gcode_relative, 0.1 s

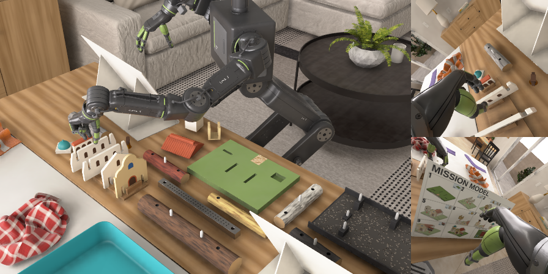R 364 -47 1011, 1 -1 -100, 100 0 1, 96, tips 15 -12 123, 21 106 124, 4 106 125, -13 107 122, -28 104 102. L 656 282 871, -1 0 -100, -51 86 1, 29, tips 15 -25 124, 23 -69 125, 6 -69 124, -10 -40 65, -21 -39 59. Base. Camera 660 1648 1789, -23 -79 -57, -96 28 0

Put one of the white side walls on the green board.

T2 G91 G1 X-0.1 Y-1.2 Z-6.1 A-0.2 B-0.6 C-0.5 S24.8
T2 M100 (thumb) 0.1 -1.4 0.5
T2 M100 (index) -0.5 1.0 0.6
T2 M100 (middle) 0.0 1.6 0.0
